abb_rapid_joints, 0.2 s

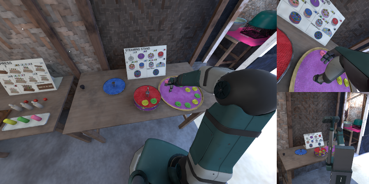R joints -16 21 116 6 0, 573 167 108, -1 0 -100, 96 28 -1, 53, tips 15 12 125, 22 81 125, 4 81 125. Torso joints 565. Base. Head 24 53. Camera 8 204 709, 55 25 -80, 41 -91 0
MoveAbsJ [-16.4,21.2,115.9,6.3,0.2], vmax, fine, tool0;
g_MoveTo 53.1;
Set_thumb [15.2,12.5,124.7];
Set_index [21.5,80.6,125.5];
Set_middle [3.8,80.6,125.5];
Set_torso [564.7];
Set_base [0.0,0.0,0.0];
Set_head [24.2,52.8];

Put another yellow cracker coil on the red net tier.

MoveAbsJ [-11.3,26.4,110.1,6.8,0.1], vmax, fine, tool0;
g_MoveTo 52.8;
Set_thumb [14.7,12.2,124.6];
Set_index [21.5,80.4,125.5];
Set_middle [3.8,81.4,125.5];
